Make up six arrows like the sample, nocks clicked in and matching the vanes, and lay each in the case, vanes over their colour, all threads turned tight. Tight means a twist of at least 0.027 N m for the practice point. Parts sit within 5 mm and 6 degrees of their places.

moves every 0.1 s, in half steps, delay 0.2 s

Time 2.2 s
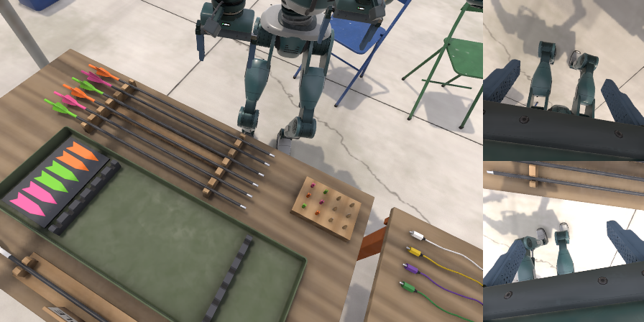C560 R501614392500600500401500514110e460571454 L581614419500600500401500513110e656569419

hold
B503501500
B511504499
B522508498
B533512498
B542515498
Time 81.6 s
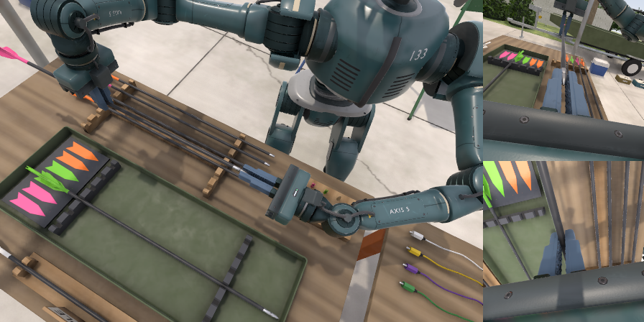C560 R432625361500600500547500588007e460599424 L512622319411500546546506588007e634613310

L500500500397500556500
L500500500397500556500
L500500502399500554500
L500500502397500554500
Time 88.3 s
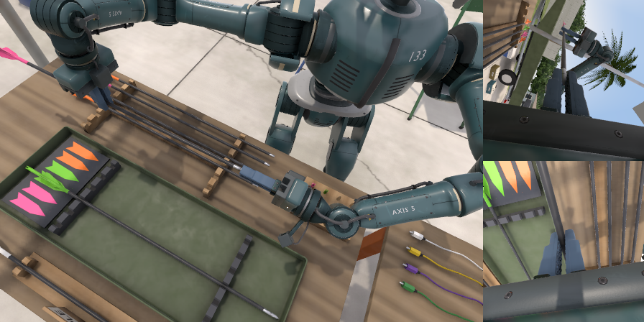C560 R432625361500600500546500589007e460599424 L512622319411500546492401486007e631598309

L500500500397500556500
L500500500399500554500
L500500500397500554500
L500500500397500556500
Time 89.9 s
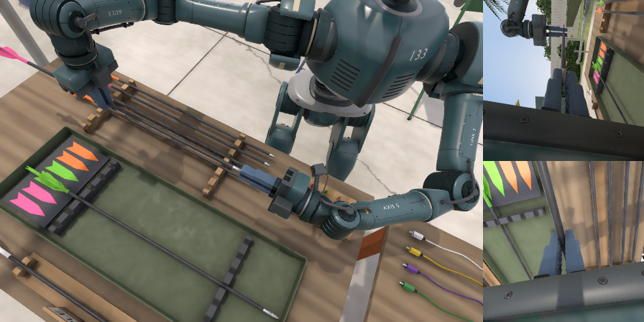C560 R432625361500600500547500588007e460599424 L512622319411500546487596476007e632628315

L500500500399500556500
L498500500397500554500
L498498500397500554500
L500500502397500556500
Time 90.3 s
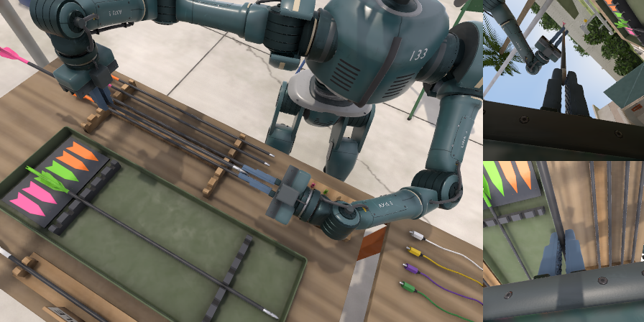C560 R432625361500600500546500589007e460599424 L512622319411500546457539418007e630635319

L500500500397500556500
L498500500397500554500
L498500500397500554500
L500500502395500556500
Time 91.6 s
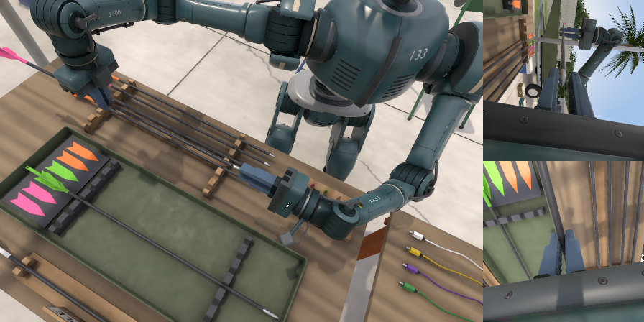C560 R432625361500600500546500589007e460599424 L512622320411500546506401511015e624644328

L500500500545500477500
L500500500588500452500
L502500500601502446500
L502498500601500446500
L500500498603500444500
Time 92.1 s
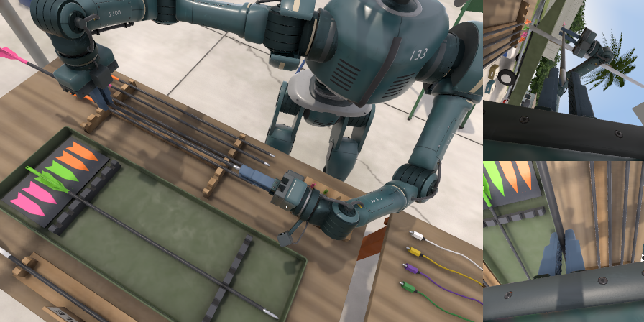C560 R432625361500600500546500589007e460599424 L512622320411500546484406469015e625643326

L500500500603500446500
L500502500605500444500e515478479
L500498500605500444500
L500500500603500444500
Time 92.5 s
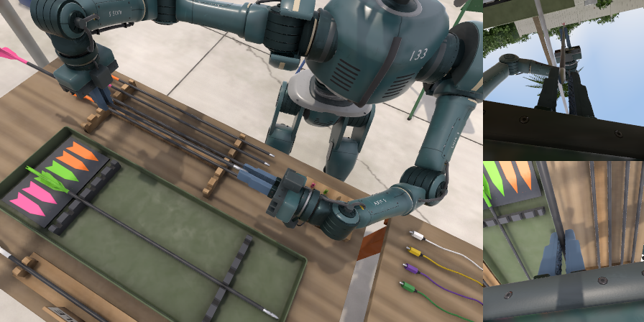C560 R432625361500600500546500589007e460599424 L512623320411500546456468416015e627640323

L500500500603500446500
L500500500603500446500
L500500500603500444500
L502500500603500444500
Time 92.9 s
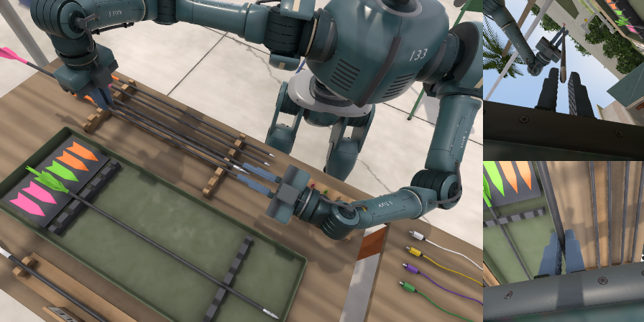C560 R432625361500600500546500589007e460599424 L512622320411500546461555426015e630634319

L500500500601500446500
L500500500603500446500
L500500500601500446500
L500500500603500444500
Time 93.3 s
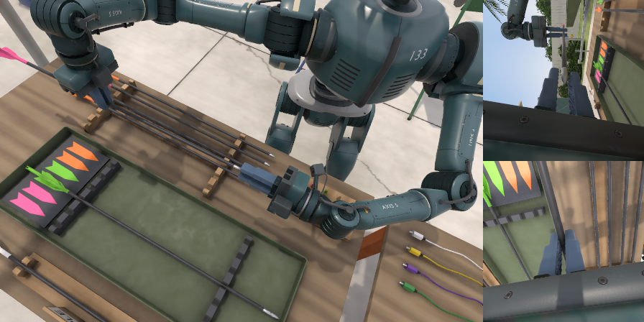C560 R432625361500600500546500589007e460599424 L512622320411500546495600492015e632628315

L500500500603500444500
L500500500603500446500
L500500500603500446500
L500500500601502446500
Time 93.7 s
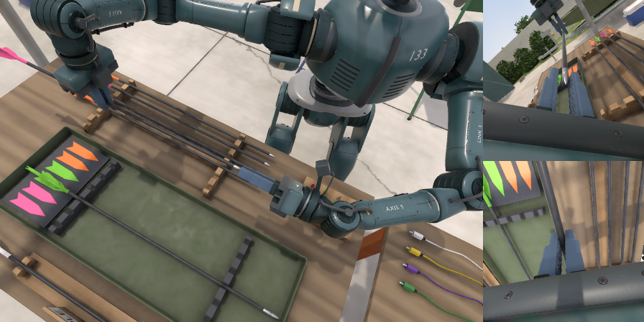C560 R432625361500600500546500589007e460599424 L512622319411500546533569564015e633621312

L500500500601502446500
L500500500603500444500
L500500500603500444500
L502500500603500446500
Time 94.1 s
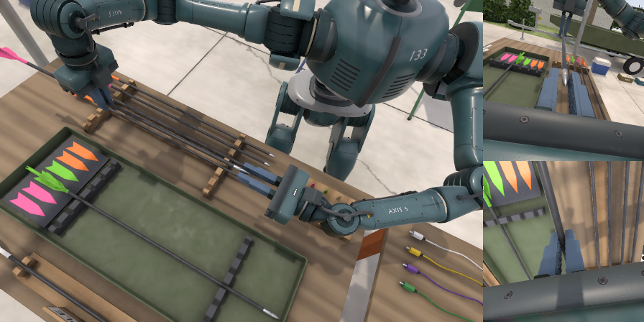C560 R432625361500600500546500589007e460599424 L512623319411500547546487588015e633614310

L500500500601500446500
L500500500603502444500
L500498500603502444500
L500498502603500446500
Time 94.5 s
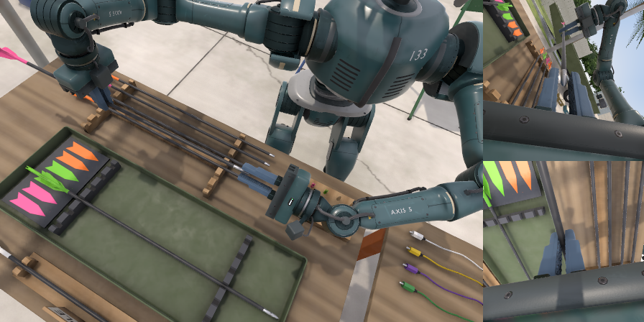C560 R432625361500600500546500589007e460599424 L512622319411500546524414546015e633606309

L500500502595500449495e486458500
L500500500558500469500
L498500498521500489495
L500500500502500500497
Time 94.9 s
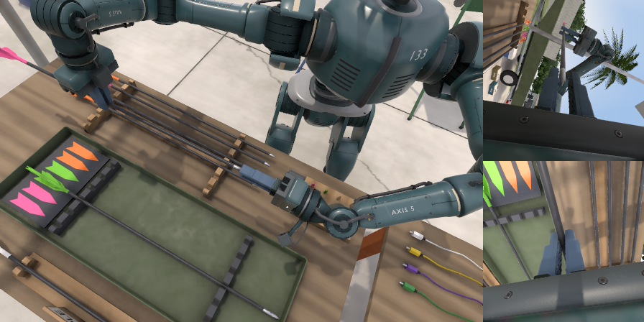C560 R432625361500600500546500589007e460599424 L512622319412500547487404476011e630597309

hold
hold
L500500500500500500500
L500500500500500500497
hold
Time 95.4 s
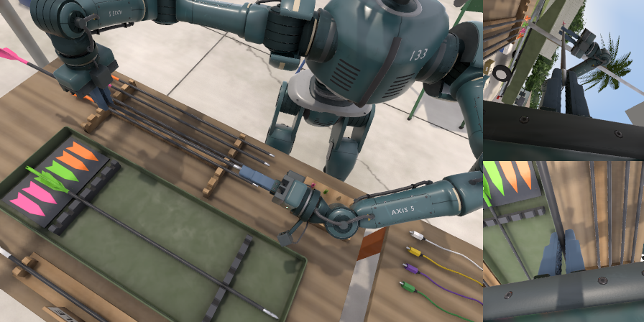C560 R432625361500600500546500589007e460599424 L512622319412500547486405472007e630596309

hold
L500500500457500523500
L500500500414500545500
L500500500401500554500
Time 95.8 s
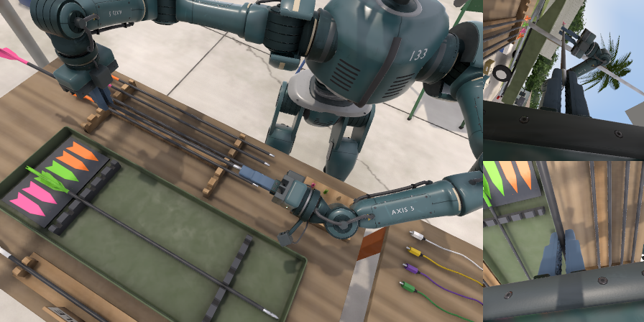C560 R432625361500600500546500589007e460599424 L512622320412500547488403477007e630596309

L500500500401500554500
L500502500399500554500
L500500500399500554500
L500500500401500554500
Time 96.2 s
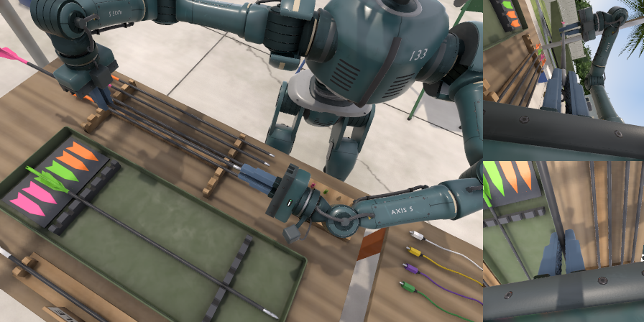C560 R432625361500600500546500589007e460599424 L512622320412500547526417550007e632603309

L500500500401500554500
L500500500399500556500
L500500500401500554500
L500500500399500554500
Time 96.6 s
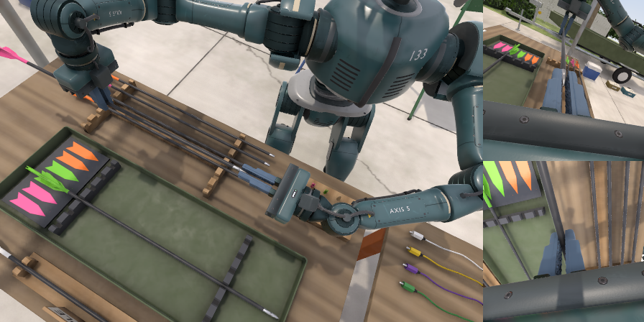C560 R432625361500600500547500589007e460599424 L512622320411500546546491588007e633611309

L500500500401500554500
L500500500399500556500
L500500500401500554500
L500500500401500554500
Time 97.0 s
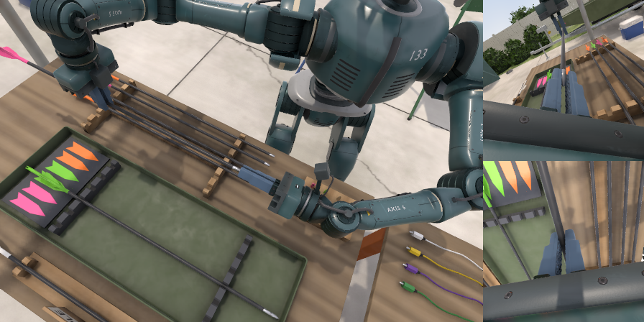C560 R432625361500600500547500588007e460599424 L512622320411500546533571562007e634619311

L500500500399500554500
L500500500399500554500e494526513
L500500500401500554500
L500500500399500554500
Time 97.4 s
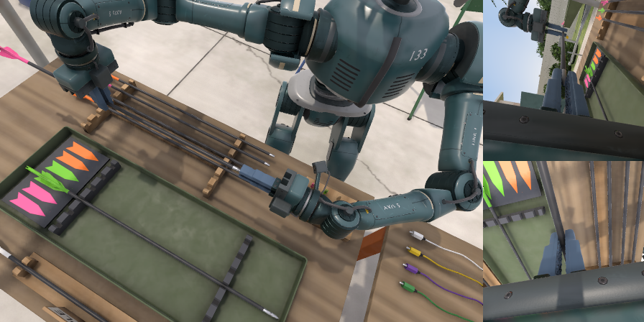C560 R432625361500600500547500588007e460599424 L512622320411500546496600491007e633626314

L500500500399500554500
L500500500399500554500
L500500500399500554500
L500500500399502554500
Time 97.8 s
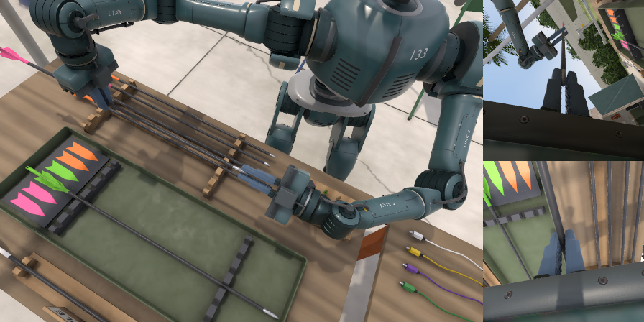C560 R432625361501600500547500589007e460599424 L512622320411500546462556426007e631632318

L498500500399502554500
L498500500399500554500
L500500502401500554500
L500498502399500556500
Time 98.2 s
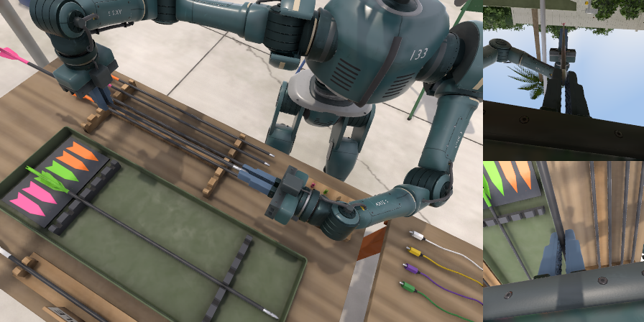C560 R432625361500600500546500589007e460599425 L511623319411500547455472415007e628637322

L500498500405500551500
L500500500442500531500
L500500500479500511500
hold
